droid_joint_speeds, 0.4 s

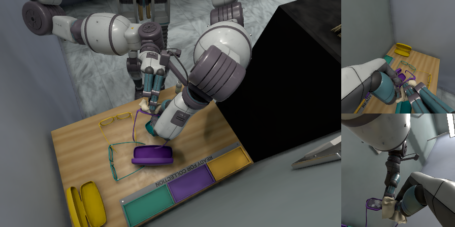R joints 34 25 -64 113 -58 -76 76, 652 -3 262, 83 -17 -53, 53 -2 85, 0, tips 21 48 153, 25 67 155, 9 56 79. L joints 49 13 -27 87 47 -101 19, 680 20 235, -50 -16 -85, -82 41 40, 0, tips 22 -47 152, 35 -64 155, 9 -65 153. Torso joints 562. Base. Camera 908 -6 743, -42 10 -90, 11 99 6

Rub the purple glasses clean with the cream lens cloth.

[0.01, 0.00, 0.02, -0.01, 0.02, 0.01, -0.01, 1.00, 0.000, 0.000, 0.000, 0.000, 0.000, 0.000, 0.000, 0.000, 0.000, 0.00, 0.00, 0.00, 0.00, 0.00, 0.00, 0.00, 1.00, 0.000, 0.000, 0.000, 0.000, 0.000, 0.000, 0.000, 0.000, 0.000, 0.000, 0.000, 0.000, 0.000]
